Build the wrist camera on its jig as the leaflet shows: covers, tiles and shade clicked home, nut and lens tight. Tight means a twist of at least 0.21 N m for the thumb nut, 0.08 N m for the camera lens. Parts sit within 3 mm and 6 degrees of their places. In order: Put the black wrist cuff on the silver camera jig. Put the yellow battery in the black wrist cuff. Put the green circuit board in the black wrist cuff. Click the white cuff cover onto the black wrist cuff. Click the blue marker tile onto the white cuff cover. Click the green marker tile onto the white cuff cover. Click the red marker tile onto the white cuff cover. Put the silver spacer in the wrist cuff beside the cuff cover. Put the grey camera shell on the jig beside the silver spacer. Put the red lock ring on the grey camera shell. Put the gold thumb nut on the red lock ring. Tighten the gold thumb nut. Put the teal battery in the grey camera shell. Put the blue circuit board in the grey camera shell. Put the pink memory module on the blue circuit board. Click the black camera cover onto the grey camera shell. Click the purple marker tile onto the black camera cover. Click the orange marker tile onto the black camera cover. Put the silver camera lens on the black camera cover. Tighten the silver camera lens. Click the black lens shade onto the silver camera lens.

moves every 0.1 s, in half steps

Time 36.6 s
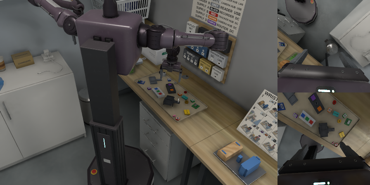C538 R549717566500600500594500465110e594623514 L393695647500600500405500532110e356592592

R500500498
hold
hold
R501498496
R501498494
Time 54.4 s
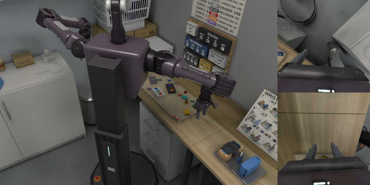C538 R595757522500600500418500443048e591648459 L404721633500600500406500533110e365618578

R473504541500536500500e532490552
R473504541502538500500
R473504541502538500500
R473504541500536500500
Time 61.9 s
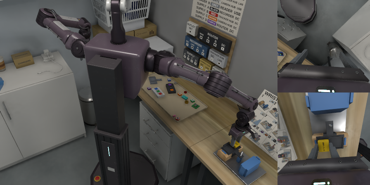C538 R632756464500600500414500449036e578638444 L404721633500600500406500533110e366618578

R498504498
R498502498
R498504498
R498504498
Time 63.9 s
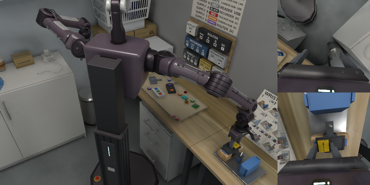C538 R632758464500600500414500449044e579638444 L404721633500600500406500533110e366618578

R498490498
R498476498
R495466505500500500485
R492462520
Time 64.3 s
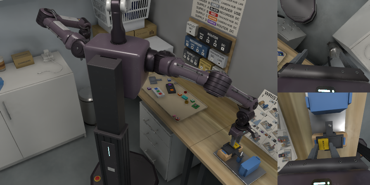C538 R631754465500600500414500449030e578636443 L404721633500600500406500533110e366618578

R485468542502504500500
R474484567500512500500e500508498
R470496583500520500500e510518506
R472504584500528500500e517520512
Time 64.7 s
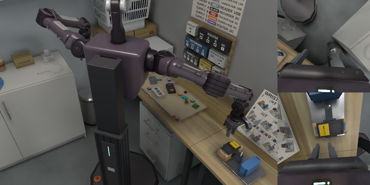C538 R627750478500600500410500456029e577637443 L404721633500600500406500533110e366618578

R473508578500534500500e520522516
R472508576500536500500
R474508574500536502500
R473508572502536502500
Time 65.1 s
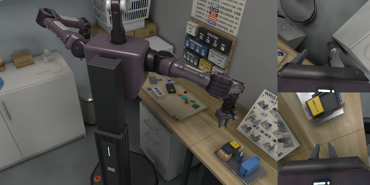C538 R621752495500600500402500481029e582641447 L404721633500600500406500533110e366618578

R474510574502536500500
R472508574500536500500
R472508576500534500500
R474508574500534500500
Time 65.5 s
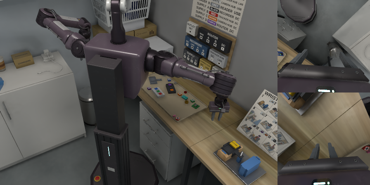C538 R615754512500600500400500508029e589644455 L404721633500600500406500533110e365618578

R474508574500536500500
R474508574500536500500
R473508572500536500500
R473508572502536500500
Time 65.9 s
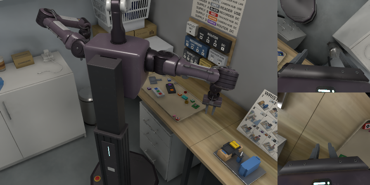C538 R610756528500600500406501535029e596646468 L404721633500600500406500533110e365618578

R474506574502536502500
R474506574500536502500
R474508576500536500500
R472510576500534500500
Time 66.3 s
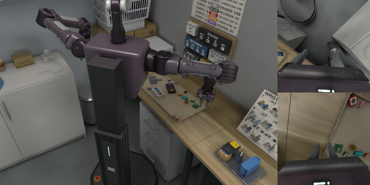C538 R604758545500600500419500559029e601648483 L404721633500600500406500533110e365618578

R472508574500530500500e513504585
R473506572502524500500e507502585
R479504562502516500500
R483504543500508500500
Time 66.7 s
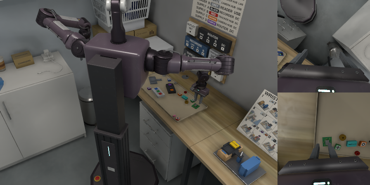C538 R599760561500600500431500573029e603648499 L404721633500600500406500533110e365618578

R489502525
R496500509
hold
R500498498
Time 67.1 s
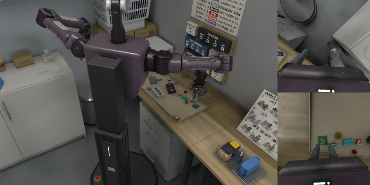C538 R598760564500600500432500573029e603649503 L404721633500600500406500533110e365618578

hold
R502508498
R503526497
R505538495
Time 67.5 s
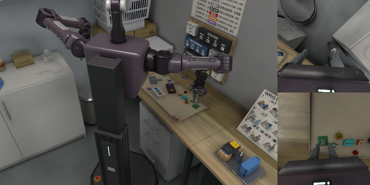C538 R598763564500600500432500573029e603650504 L404721633500600500406500533110e365618578

R503540495
R502536498502502500500
R500526498
R500514498
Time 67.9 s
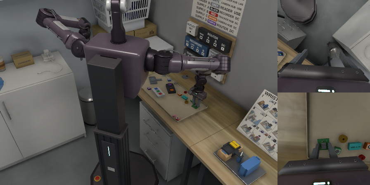C538 R598771564500600500433500574029e602653507 L404721633500600500406500533110e365618578

hold
hold
R500498498500500500472
hold
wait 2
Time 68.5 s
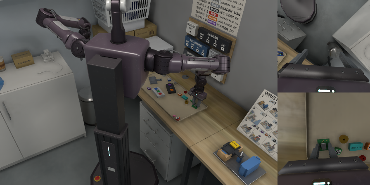C538 R599772564500600500433500574026e602653507 L404721633500600500406500533110e365618578

hold
hold
hold
hold
R500476492
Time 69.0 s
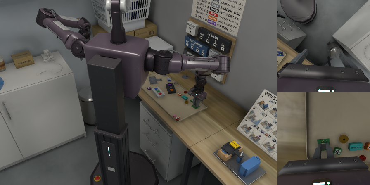C538 R598771564500600500433500574015e602653507 L404721633500600500406500533110e365618578

R502454481
R507444459
R513448433
R520460415500502500500
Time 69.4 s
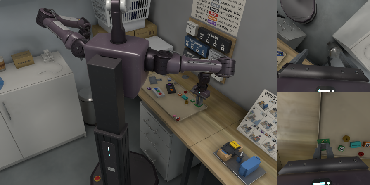C538 R601760553501600501433500574015e603649494 L404721633500600500406500533110e365618578

R521474405500506500500
R520484401500506502500
R520488399498506500500
R520488401498506500500e463498412
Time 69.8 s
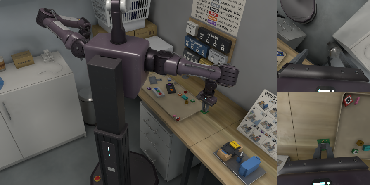C538 R606756532500600500436500577015e598646472 L404721633500600500406500533110e365618578

R520486401500506500500e455504412
R520486401500508500500
R522486399500508500500
R522488399500506500500
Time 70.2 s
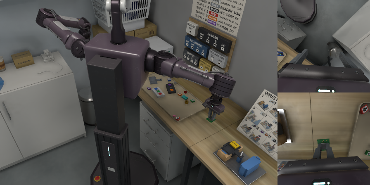C538 R611753510500600501440499580015e588646453 L404721633500600500406500533110e365618578

R520488401500506500500
R521486403500506500500e449490448
R520486401500506498500
R520488399500508500500
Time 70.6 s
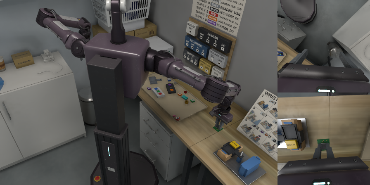C538 R615751488500600501444499583015e576643441 L404721633500600500406500533110e366618578

R520488399498508500500
R522488400498506500500e466486477
R521490403500504498500e464490477
R519502412500504498500
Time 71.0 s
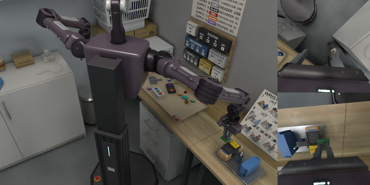C538 R620749467500600500448500585015e567639435 L404721633500600500406500533110e366618578

R516516427
R510526455
R503528479500500500500
R500516492
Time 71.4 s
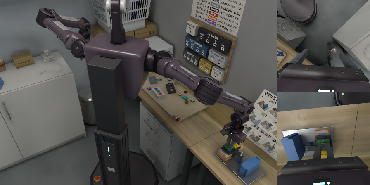C538 R622754458500600500448500586015e567640435 L404721633500600500406500533110e366618578

hold
R498498498
hold
R498500498
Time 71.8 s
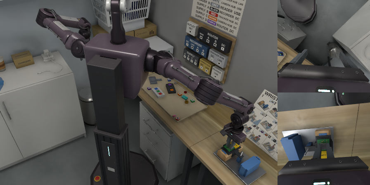C538 R622754458500600500448500586015e567640435 L404721633500600500406500533110e366618578

R498504498
R498506498
R498506500
R498506500
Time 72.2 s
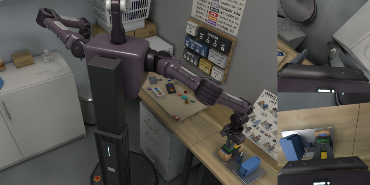C538 R622756458500600500448500586015e568641435 L404721633500600500406500533110e366618578

R500506498
R500504498
R500504500
R498504500
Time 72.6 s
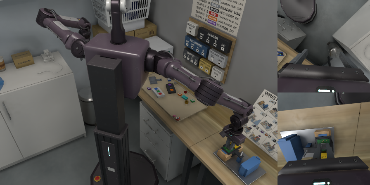C538 R622757458500600500448500586015e568641436 L404721633500600500406500533110e366618578

R498504498
R498504498
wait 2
R498502498500500500514
R498502498500500500508
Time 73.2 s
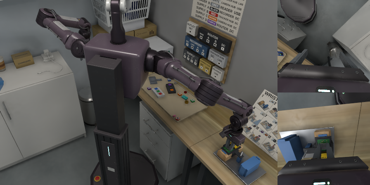C538 R622758458500600500449500586015e568641436 L404721633500600500406500533110e366618578

hold
hold
hold
hold
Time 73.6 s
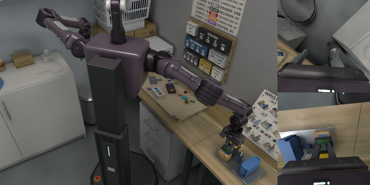C538 R622758458500600500449500586023e569642436 L404721633500600500406500533110e366618578

R500492500
R500478498
R495466503500500500540
R488460517502500500540
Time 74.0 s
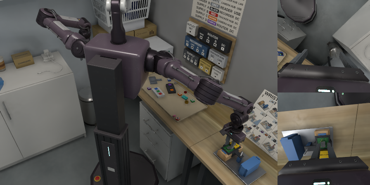C538 R622753460500600500448500586023e567640435 L404721633500600500406500533110e366618578

R472466539500498500540e486492493
R457480565500494500540e488500492
R449494581500488500537
R446502586500482500500
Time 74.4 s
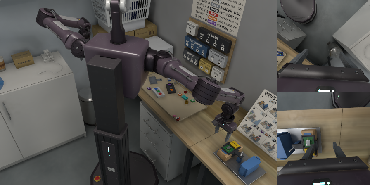C538 R612749474500600500443500582068e565639434 L404721633500600500406500533110e366617578

R444506589500476500500
R444508587500472500500e526510515
R444508589500470502500e536516523
R444506589500470502500
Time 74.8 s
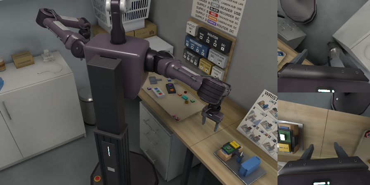C538 R600751494500600500427500568070e571641438 L404721633500600500406500533110e366618578

R442506589500468500500
R442508589502468500500
R444508587502468500500
R444506587500468500500
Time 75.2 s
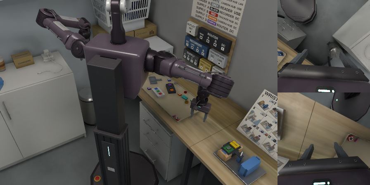C538 R588753514501600500412500548070e584643449 L404721633500600500406500533110e365618578

R444506589500470502500
R444506589500470502500
R442506589500468500500
R444506589502468500500
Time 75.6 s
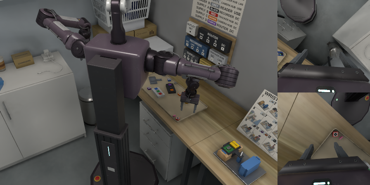C538 R575754534500600500403500526070e598647471 L404721633500600500406500533110e365618578

R444506587502470500500e535512627
R444506587500470500500e525506638
R446506588500468500500
R444506587500468500500
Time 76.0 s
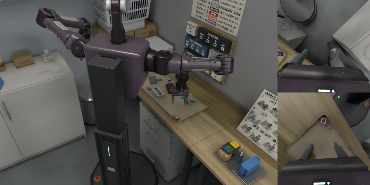C538 R563756553500600500400500502070e603649499 L404721633500600500406500533110e365618578

R444506587500470500500
R444506587500470500500
R444506587502468502500
R444506587502468502500e458508604
